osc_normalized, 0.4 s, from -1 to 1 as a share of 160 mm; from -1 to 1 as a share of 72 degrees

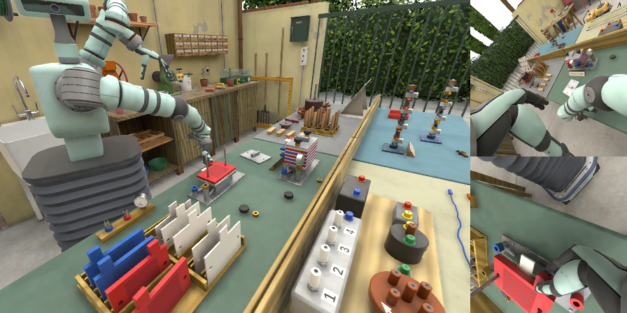R 440 -164 68, -7 -100 -1, -13 1 -99, 10, tips 13 28 106, 15 51 107, 2 50 108. L 283 -46 452, -1 1 -100, -100 -3 1, 81, tips 13 10 103, 18 -89 104, 3 -90 105. Base. Camera 106 -1010 537, 43 79 -44, 87 -49 -3

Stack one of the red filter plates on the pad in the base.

[-0.062, 0.131, 0.004, 0.020, -0.016, 0.020, 0.36, -0.001, -0.059, -0.006, 0.012, 0.056, -0.005, 0.005, 0.061, -0.011, -0.001, 0.002, 0.000, 0.000, 0.000, 0.000, -1.00, 0.000, 0.000, 0.000, 0.000, 0.000, 0.000, 0.000, 0.000, 0.000, 0.000, 0.000, 0.000]
